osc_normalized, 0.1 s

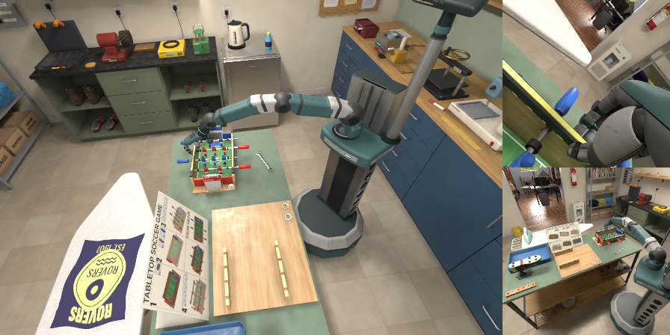R 720 -464 95, 3 -10 -99, 85 -51 7, 10, tips 16 33 124, 21 58 125, 4 58 125. Base. Camera 1021 562 1053, -37 -57 -74, -81 59 -4

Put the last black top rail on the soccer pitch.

[0.000, 0.000, 0.000, 0.000, 0.000, 0.000, 0.68, -0.001, -0.013, 0.001, 0.002, 0.012, 0.001, 0.000, 0.011, 0.001, 0.000, 0.000, 0.000]
